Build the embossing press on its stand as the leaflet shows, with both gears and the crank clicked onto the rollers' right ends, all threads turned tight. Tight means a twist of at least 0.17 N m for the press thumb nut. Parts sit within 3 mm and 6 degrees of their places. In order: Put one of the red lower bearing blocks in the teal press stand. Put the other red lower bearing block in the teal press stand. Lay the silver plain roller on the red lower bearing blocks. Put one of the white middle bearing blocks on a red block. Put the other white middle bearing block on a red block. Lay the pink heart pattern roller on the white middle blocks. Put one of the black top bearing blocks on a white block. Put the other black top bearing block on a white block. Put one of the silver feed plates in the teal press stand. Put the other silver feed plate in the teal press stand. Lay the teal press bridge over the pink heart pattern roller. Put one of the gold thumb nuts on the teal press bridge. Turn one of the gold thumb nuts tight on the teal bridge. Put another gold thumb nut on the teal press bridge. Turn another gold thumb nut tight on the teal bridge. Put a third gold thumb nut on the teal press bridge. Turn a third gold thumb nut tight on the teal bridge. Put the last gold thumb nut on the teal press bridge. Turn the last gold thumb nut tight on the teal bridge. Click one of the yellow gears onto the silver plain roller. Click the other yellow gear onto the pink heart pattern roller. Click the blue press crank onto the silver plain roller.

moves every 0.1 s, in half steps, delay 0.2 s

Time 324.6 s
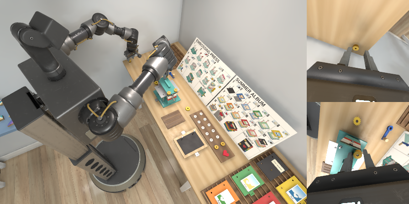C557 R518722446501600500529500596023e509625389 L445743518478594526423500436038e414641486

R500498500500592500500
R500498500500618500500
R500498500500626500500
R500498500500624500500
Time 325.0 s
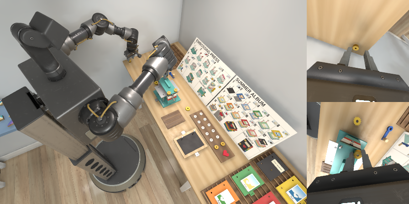C557 R518722446501600499562500579022e510629389 L445743518478594526423500436038e414641486

R500498500502624499500
R500498500502624499500e502514499
R500498500502624499500e498504501
R500498500502624499500e498498501
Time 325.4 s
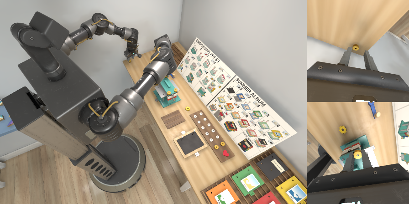C557 R518722446500600499600500503022e511634389 L445743518478594526423500436038e414641486

R500498500500626500500e502498499
R502498499500622500500e502498499
R502498499500624500500e502498499
R502498499500624500500e500496500
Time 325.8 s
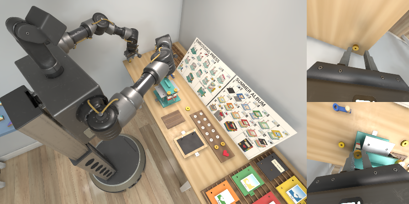C557 R518722446500600500566500425022e510634389 L445744518478594526423500436038e414641485

R502498499500624500500e498500501
R502498499499626498500e500502500
R502498499499624498500e500502500
R502498499499624498500e500502500
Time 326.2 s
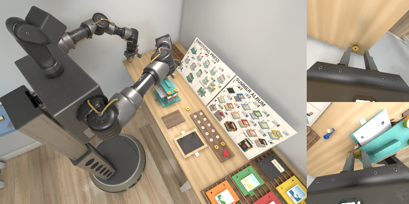C557 R518722446500600500474500404022e510634389 L445743518478594526423500436038e414641485

R502498499499624498500e498498501
R502498499500622500500e498496501
R502498499500624500500e498496501
R502498499500622500500e498498501
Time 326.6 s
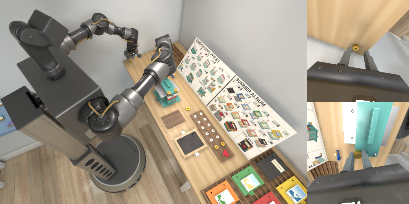C557 R518722446500600500414500449022e511634389 L445743518478594526423500436038e414641485

R502498499500624500500e500500500
R502498499499624498500e500502500
R502498499499626498500
R502498499500624500500
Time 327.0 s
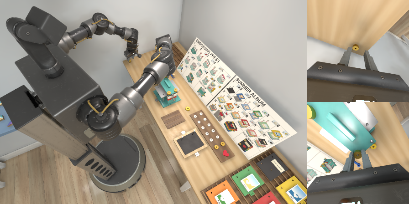C557 R518722446500600500406500533022e510634389 L445743518478594526423500436038e414641485

R502498499500616500500
R502498499500574500500
R502498499500530500500
hold
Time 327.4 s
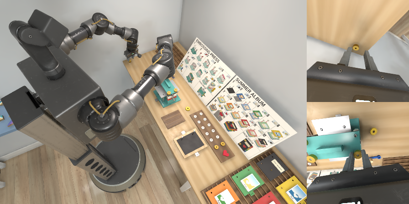C557 R518722446500600500460500592022e510638389 L445743518478594526423500436038e414641485

hold
R500498500500498500510
R500498500500490500509
R500498500500454500500e498484501
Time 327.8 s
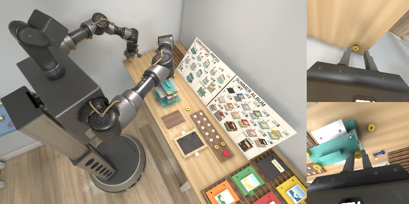C557 R518722446500600500466500594022e510638389 L445743518478594526423500436038e414641485

R499500498500414500500
R499500498500390500500
R499502498500386500500
R500500500500386500500
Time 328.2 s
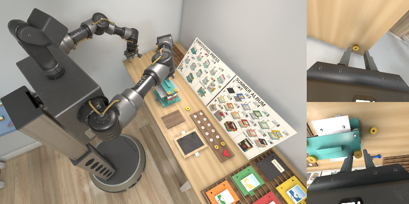C557 R518722446500600500432500573031e510635389 L445743518478594526423500436038e414641485

R500498500500386500500
R500500500500386500500e497470502
R500498500500384500500
R499498498500384500500
